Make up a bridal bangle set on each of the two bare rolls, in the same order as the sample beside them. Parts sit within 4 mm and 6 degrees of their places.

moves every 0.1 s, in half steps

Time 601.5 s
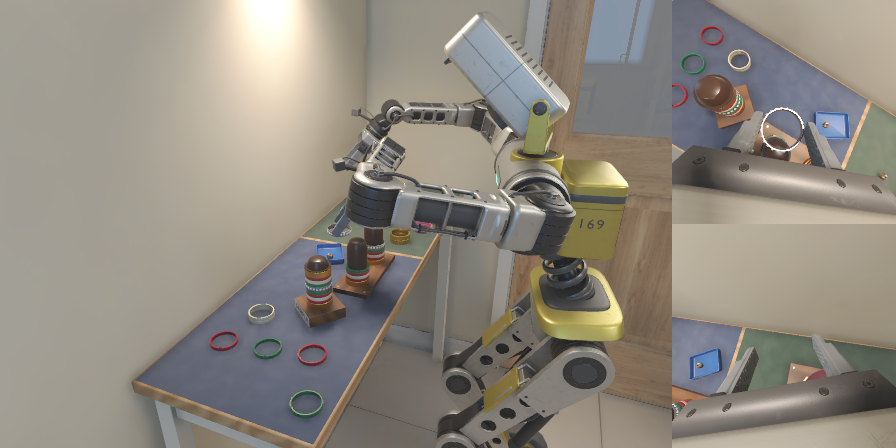C524 R503612617433574503505500600076e611579622 L496619510444583504508500600058e514571436

L554508499
L534516501
L518514500
L509508500
hold
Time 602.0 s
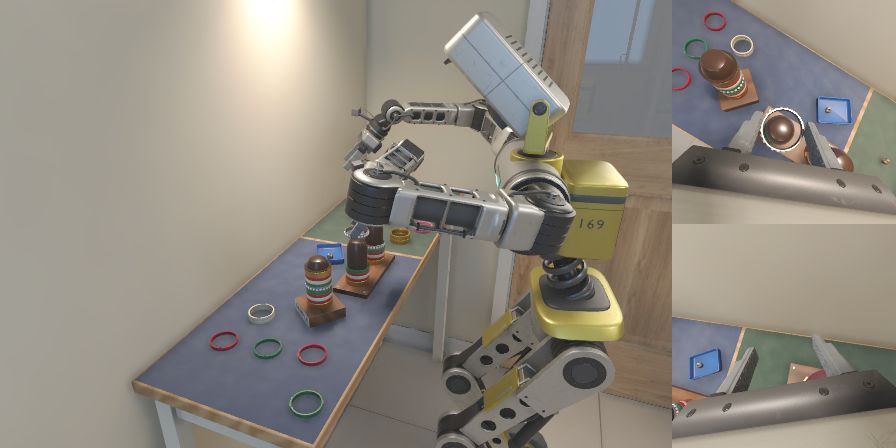C524 R503612617433574503505500600076e611579622 L506621509444583504508500600058e513572439

hold
hold
hold
L500520500
L500542500
L500560500e496524506
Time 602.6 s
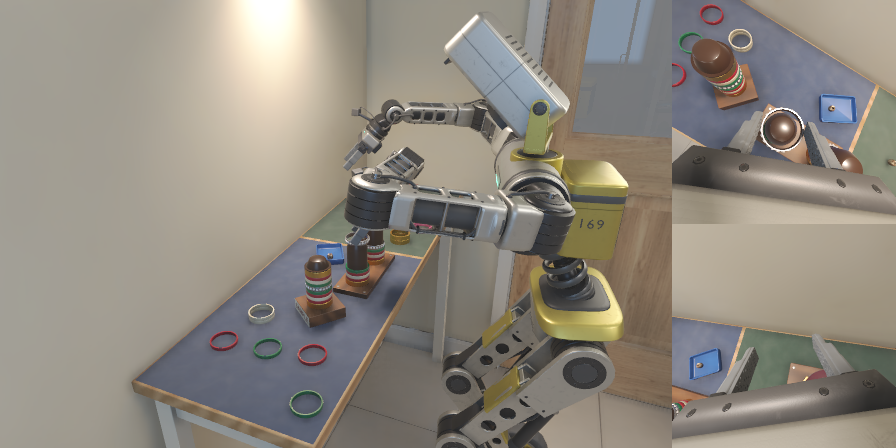C524 R503612617433574503505500600076e611579622 L506627509444583504507500600058e513574439

L500568500
L502568499
L502560499
L500538500
L500518500500500500517
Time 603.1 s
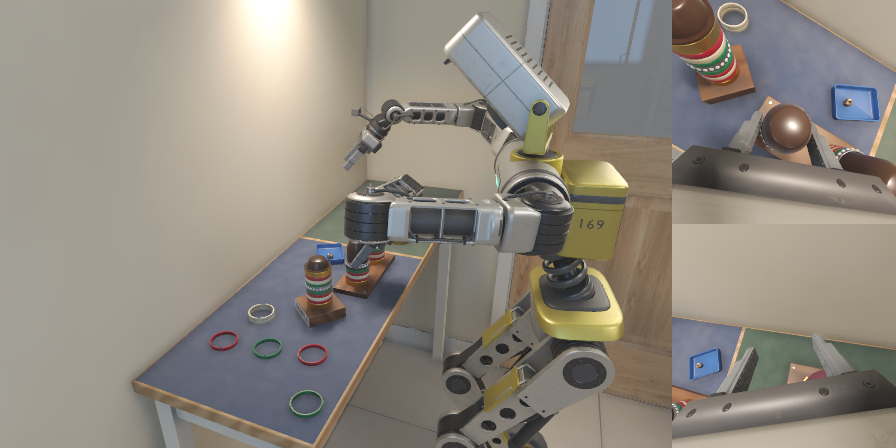C524 R503612617433574503505500600076e611579622 L506641509444583504508500600058e512582441

L500506500
hold
hold
L500500500
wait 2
L517492498
L537480497
